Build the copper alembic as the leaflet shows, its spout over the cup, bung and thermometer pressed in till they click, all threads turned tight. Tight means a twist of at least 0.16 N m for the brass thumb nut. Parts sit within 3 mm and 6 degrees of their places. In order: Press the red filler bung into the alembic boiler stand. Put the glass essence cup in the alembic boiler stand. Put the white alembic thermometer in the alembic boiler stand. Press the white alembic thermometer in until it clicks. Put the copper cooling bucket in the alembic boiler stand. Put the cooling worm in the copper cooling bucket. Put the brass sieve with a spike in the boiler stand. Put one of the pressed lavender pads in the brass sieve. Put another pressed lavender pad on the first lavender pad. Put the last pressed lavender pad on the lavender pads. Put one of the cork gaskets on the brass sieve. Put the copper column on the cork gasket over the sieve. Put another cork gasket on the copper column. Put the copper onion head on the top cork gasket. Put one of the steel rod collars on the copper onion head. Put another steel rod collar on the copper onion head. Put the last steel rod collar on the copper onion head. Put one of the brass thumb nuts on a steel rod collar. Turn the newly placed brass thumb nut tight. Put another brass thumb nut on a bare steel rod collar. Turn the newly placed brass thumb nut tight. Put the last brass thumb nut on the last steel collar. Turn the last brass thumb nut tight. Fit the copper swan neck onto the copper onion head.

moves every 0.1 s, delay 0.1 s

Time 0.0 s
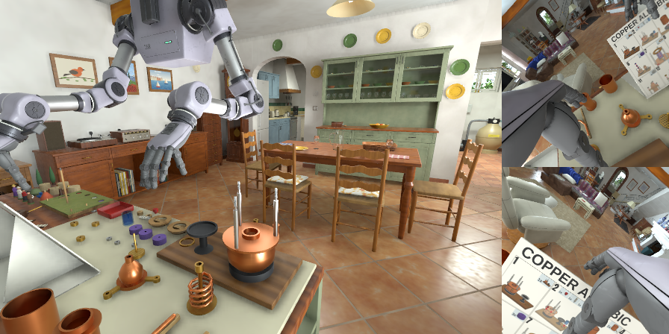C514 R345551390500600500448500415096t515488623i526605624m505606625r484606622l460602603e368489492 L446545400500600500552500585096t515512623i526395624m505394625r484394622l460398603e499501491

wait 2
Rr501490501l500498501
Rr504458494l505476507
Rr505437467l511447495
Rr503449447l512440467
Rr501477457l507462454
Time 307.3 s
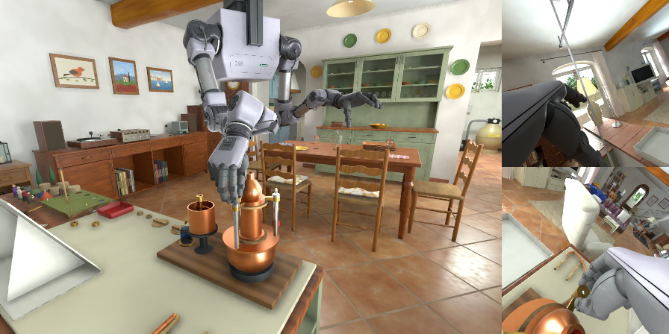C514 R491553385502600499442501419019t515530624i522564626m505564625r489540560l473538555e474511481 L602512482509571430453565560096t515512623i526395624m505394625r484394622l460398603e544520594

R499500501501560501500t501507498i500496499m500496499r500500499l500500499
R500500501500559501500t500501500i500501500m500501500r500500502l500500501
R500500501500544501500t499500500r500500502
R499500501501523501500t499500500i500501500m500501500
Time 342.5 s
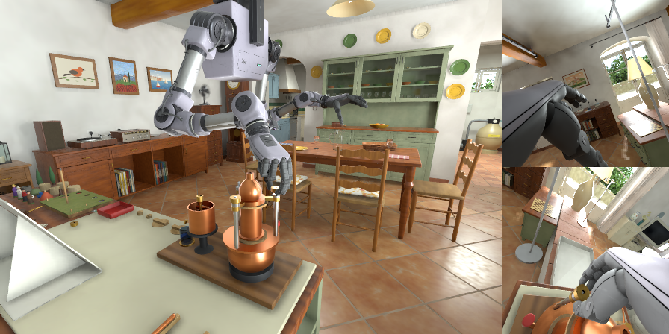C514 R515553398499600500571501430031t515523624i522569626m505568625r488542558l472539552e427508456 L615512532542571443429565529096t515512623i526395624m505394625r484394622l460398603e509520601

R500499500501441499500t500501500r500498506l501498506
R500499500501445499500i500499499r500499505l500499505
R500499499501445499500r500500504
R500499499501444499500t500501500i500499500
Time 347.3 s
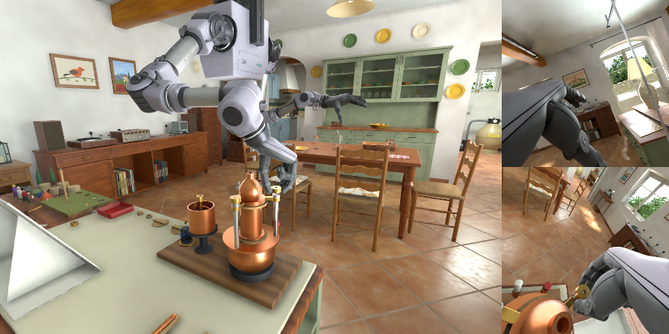C514 R515553398499600500596501527021t515528625i522565626m505563626r489540566l473537559e428492431 L615512532542571443429565529096t515512623i526395624m505394625r484394622l460398603e509520601

R501500501500555499500t502519494i499490497m500491496
R501500501499555499500r500500497
R501500500499559499500r500500497l500500498
R501500500499560500500l500500498
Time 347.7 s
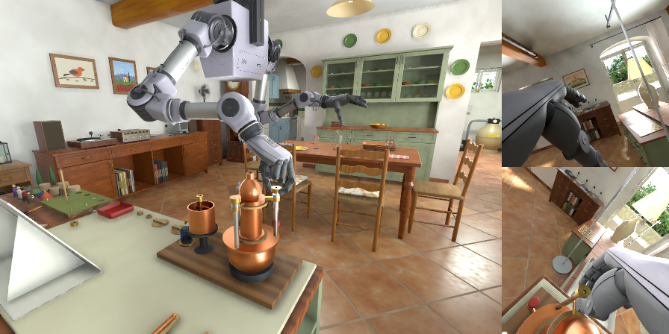C514 R516553398500600501581501441019t514530624i522564625m505563625r489540562l473537556e424504451 L615512532542571443429565529096t515512623i526395624m505394625r484394622l460398603e509520601

R501500500499562500500t503518495r500500497l500500498
R501500499499562501500t503516496m500492497l500500498
R500499499499563501500t501507498i500496499m500497499r500500499l500500499
R500499500499561501500t499500500i500501500m500501500r500500502l500500501
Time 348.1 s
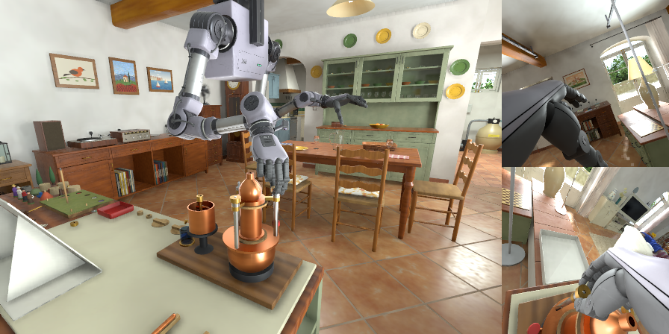C514 R516553398501600501507500400019t515529625i522564625m505563625r489540559l473537554e449520471 L615512532542571443430565529096t515512623i526395624m505394625r484394622l460398603e509520601

R501499500499528501500
R501499500500480501500t500500499i500501500m500501500
R498500500500449501500t501500500i500501500
R498500500500439501500t500499500i500503500m500501500
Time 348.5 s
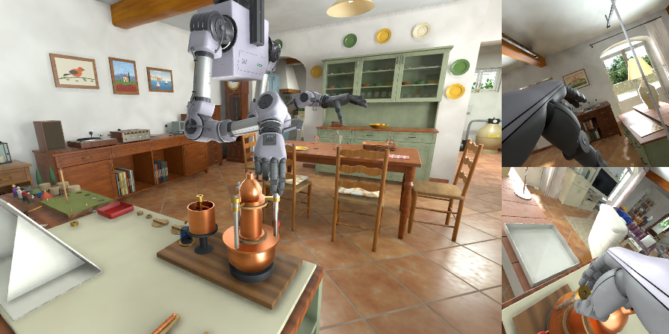C514 R516553398500600500515500401023t515527624i522565625m505565625r489540561l473537555e447520471 L615512532542571443429565529096t515512623i526395624m505394625r484394622l460398603e509520601

R500500500500438500500t500497500i500504500m500504500
R500499501500438499500t500496500
R499499501501439499500
R500499501501442499500t500499500r500500502l500500502
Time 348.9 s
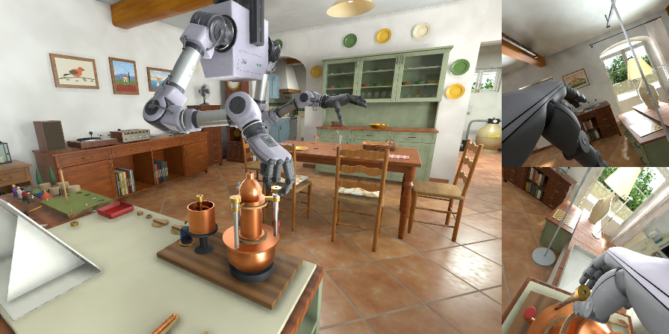C514 R515553399499600500585500448031t514523625i522569625m505569625r489540561l473537555e423503450 L615512532542571443429565529096t515512623i526395624m505394625r484394622l460398603e509520601

R500500500501444499500t500501500r500500503l500500503
R500500499501445500500r500500504l500500503
R500499498501445500500l500500502
R501498499501442499500r500500502l500500502
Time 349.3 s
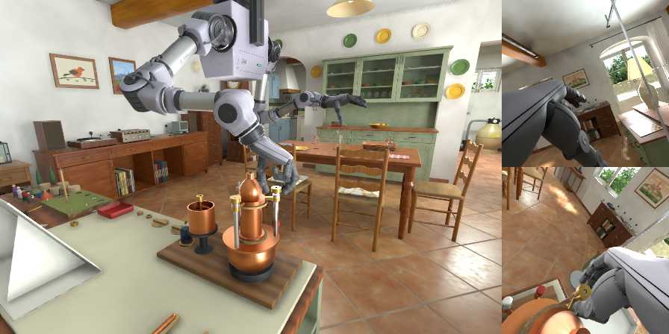C514 R515553398499600499597501523030t515524625i522569625m505569625r489540565l473537558e425491433 L615512532542571443430565529096t515512623i526395624m505394625r484394622l460398603e509520601

R500498500502438499500t500503500i500497500m500497500
R501499501502437500500t500506500i499495500m500495500
R502499501501443500500i499495500m500495500
R501499502501466500500t500505500i499494500m500494500
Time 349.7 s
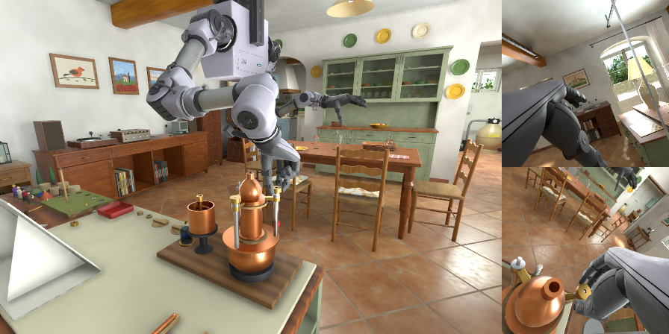C514 R515553398501600500554500584023t515528625i522566626m505565626r489540566l473537560e442498430 L615512532542571443430565528096t515512623i526395624m505394625r484394622l460398603e509520601

R500499501501488501500t500500499i500499500m500494500
Rt500507498i500497499m500498499
Rt501513496i500495498m500496497r500500497l500500498
R499499500500507501500t501515496i500494498m500496497
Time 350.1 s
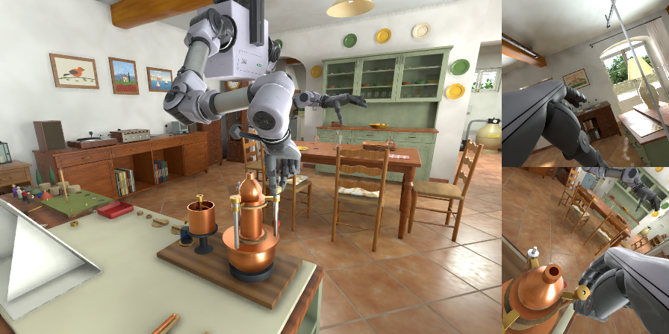C514 R515553398500600500537500593021t515528624i522564625m505563625r489540565l473537559e453501431 L615512532542571443430565529096t515512623i526395624m505394625r484394622l460398603e509520601

R499499500500530501500r500500497l500500497
R499500499500551501500m500495498r500500497
R499499499500561500500t502516496i499494498m500494498l500500498
R500499500500561499500t503516496i499492498m500492497r500500497l500500498
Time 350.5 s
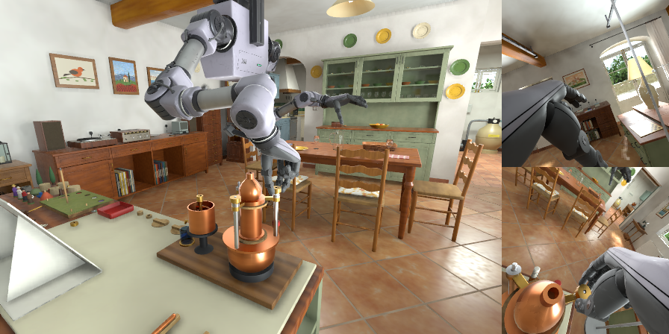C514 R515553398498600500583501556019t514530624i522565625m505564625r489540561l473537556e434495430 L615512532542571443429565529096t515512623i526395624m505394625r484394622l460398603e509520601

R500499500499559499500t503516495i499490497m500491496r500501497l500500498
R501499500499555499500l500500498
R501499501499554498500r500501498l500501498
R501499500499556498500r500501498l500501498
